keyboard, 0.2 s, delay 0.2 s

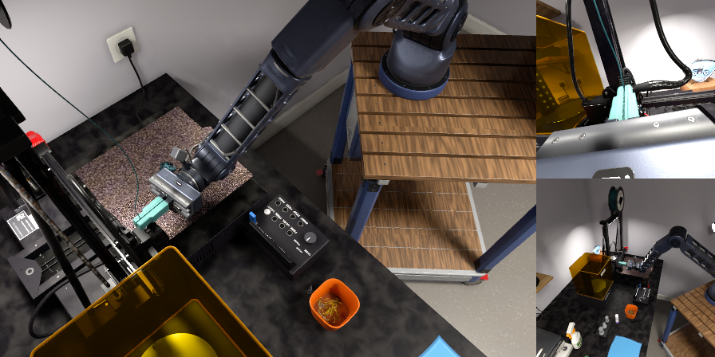R -255 800 407, -61 -14 -78, -79 0 61, 1. Camera 1035, 0 84 54, 100 0 0

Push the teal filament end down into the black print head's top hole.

> z12
